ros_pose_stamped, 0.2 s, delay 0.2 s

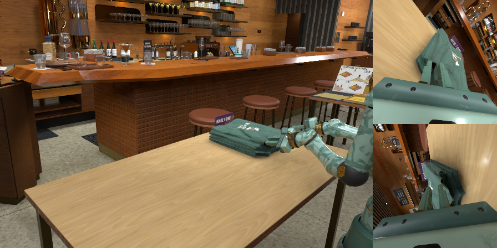R 519 -156 108, 95 8 -29, -28 -11 -95, 16. L 521 83 103, 95 -6 -32, 15 -80 58, 17. Base. Camera -169 1308 597, 69 -66 -30, -69 -72 3
right_pose: {position: {x: 0.5185, y: -0.1564, z: 0.1078}, orientation: {x: -0.614, y: 0.517, z: -0.423, w: 0.422}}
right_gripper: {position: 0.0164}
left_pose: {position: {x: 0.5207, y: 0.0832, z: 0.1032}, orientation: {x: 0.776, y: 0.241, z: 0.546, w: 0.207}}
left_gripper: {position: 0.0166}
base: {forward: 0.0000, left: 0.0000, turn_left: 0.000}

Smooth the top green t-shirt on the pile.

right_pose: {position: {x: 0.5017, y: -0.1571, z: 0.1105}, orientation: {x: -0.613, y: 0.517, z: -0.423, w: 0.422}}
left_pose: {position: {x: 0.5039, y: 0.0845, z: 0.1067}, orientation: {x: 0.775, y: 0.240, z: 0.546, w: 0.206}}
base: {forward: 0.0001, left: 0.0000, turn_left: 0.000}
